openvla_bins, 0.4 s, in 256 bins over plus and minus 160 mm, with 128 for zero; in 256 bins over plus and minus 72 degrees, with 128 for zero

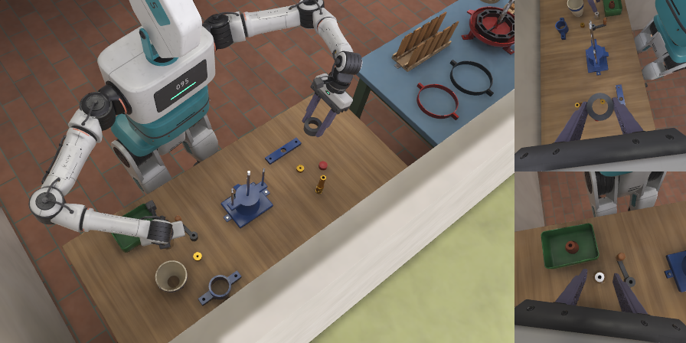R -304 210 1555, -14 17 98, 96 -22 17, 62. L 182 -149 1543, -31 63 71, -60 -71 36, 58. Base. Camera 1546, 4 -49 -87

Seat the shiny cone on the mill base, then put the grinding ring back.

129 130 131 128 127 127 123 128 128 128 128 128 128 95 128 128 128
